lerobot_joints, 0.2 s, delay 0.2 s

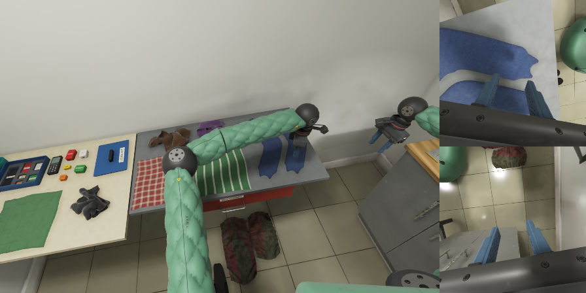R joints 55 93 -51 108 103 -88 107, 589 -647 846, 3 20 -98, 100 -1 2, 45. L joints 96 -1 -90 86 -85 90 -38, 680 -305 854, 0 0 -100, -82 57 0, 45. Torso joints 462. Base. Camera 145 148 1645, 64 -13 -75, -28 -96 -7
{"right_j1.pos": 54.6, "right_j2.pos": 92.7, "right_j3.pos": -50.7, "right_j4.pos": 108.1, "right_j5.pos": 103.2, "right_j6.pos": -88.2, "right_j7.pos": 106.5, "right_grip.pos": 41, "left_j1.pos": 95.5, "left_j2.pos": -0.7, "left_j3.pos": -90.0, "left_j4.pos": 86.3, "left_j5.pos": -85.0, "left_j6.pos": 89.9, "left_j7.pos": -38.0, "left_grip.pos": 41, "t1.pos": 461.9, "forward.pos": 0.0, "left.pos": 0.0, "turn_left.pos": 0.0}

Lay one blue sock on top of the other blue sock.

{"right_j1.pos": 60.9, "right_j2.pos": 88.2, "right_j3.pos": -56.0, "right_j4.pos": 107.5, "right_j5.pos": 100.4, "right_j6.pos": -90.3, "right_j7.pos": 106.1, "right_grip.pos": 41, "left_j1.pos": 95.1, "left_j2.pos": -0.7, "left_j3.pos": -89.9, "left_j4.pos": 86.4, "left_j5.pos": -85.4, "left_j6.pos": 90.0, "left_j7.pos": -37.9, "left_grip.pos": 41, "t1.pos": 465.6, "forward.pos": 0.0, "left.pos": 0.2, "turn_left.pos": 0.0}
